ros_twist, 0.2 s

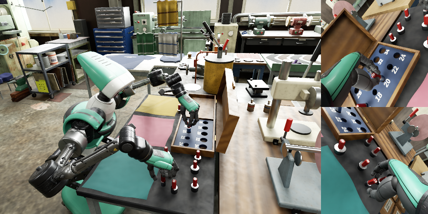R 545 -421 47, 0 0 -100, 92 39 0, 36, tips 15 21 124, 24 72 125, 7 72 125, -10 40 66, -21 39 59. L 625 -111 75, 3 -4 -100, -82 57 -5, 5, tips 14 -34 124, 24 -52 125, 6 -57 125, -10 -43 56, -22 -42 51. Base. Camera 643 -932 606, -16 87 -47, 99 16 -3

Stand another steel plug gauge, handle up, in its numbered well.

right_twist: {linear: {x: 0.000, y: 0.000, z: 0.000}, angular: {x: 0.00, y: 0.00, z: 0.00}}
right_gripper: {position: 0.034}
right_thumb: {thumb_x: -0.001, thumb_y: 0.011, thumb_z: 0.000}
right_index: {index_x: 0.000, index_y: -0.005, index_z: 0.000}
right_middle: {middle_x: 0.000, middle_y: -0.014, middle_z: 0.000}
right_ring: {ring_x: 0.000, ring_y: 0.000, ring_z: 0.000}
right_little: {little_x: 0.000, little_y: 0.000, little_z: 0.000}
left_twist: {linear: {x: 0.000, y: 0.000, z: 0.000}, angular: {x: 0.00, y: 0.00, z: 0.00}}
left_gripper: {position: 0.000}
left_thumb: {thumb_x: 0.000, thumb_y: 0.000, thumb_z: 0.000}
left_index: {index_x: 0.000, index_y: 0.000, index_z: 0.000}
left_middle: {middle_x: 0.000, middle_y: 0.000, middle_z: 0.000}
left_ring: {ring_x: 0.000, ring_y: 0.000, ring_z: 0.000}
left_little: {little_x: 0.000, little_y: 0.000, little_z: 0.000}
cmd_vel: {linear: {x: 0.000, y: 0.000}, angular: {z: 0.00}}
